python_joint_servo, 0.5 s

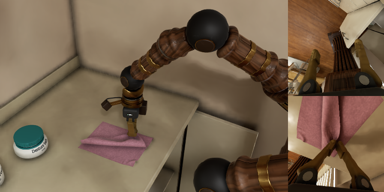R joints 130 9 -38 97 38 -42 -35, 421 -487 935, 1 0 -100, -45 -89 0, 1. L joints 142 -8 37 94 -22 -52 49, 430 -4 1034, 0 0 -100, 0 -100 0, 100. Torso joints 405. Camera 649 262 1631, -27 -77 -58, -95 32 2
right.servo_j([2.261, 0.155, -0.664, 1.697, 0.666, -0.726, -0.613])
right.gripper.move(0.001)
left.servo_j([2.483, -0.139, 0.654, 1.646, -0.385, -0.908, 0.851])
left.gripper.move(0.100)
torso.move(0.405)

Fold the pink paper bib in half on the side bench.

right.servo_j([2.254, 0.254, -0.830, 1.686, 0.742, -0.774, -0.439])
right.gripper.move(0.000)
